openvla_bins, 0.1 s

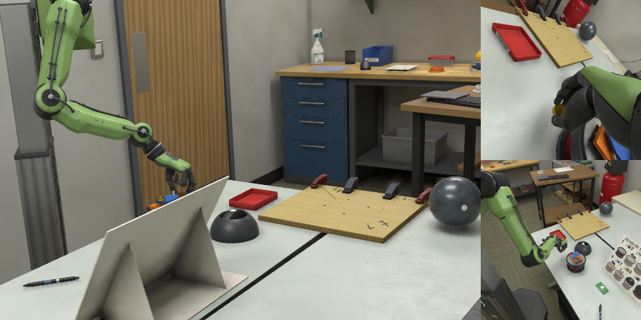R -184 103 2030, 9 97 21, 99 -6 -14, 18, tips 15 29 124, 24 62 125, 6 62 126, -10 43 55. Base. Camera 1446, -5 -97 -25

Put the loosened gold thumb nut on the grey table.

130 137 144 127 120 127 7 128 128 128 128 127 127 128 128 128 128 128 128 128 128 128
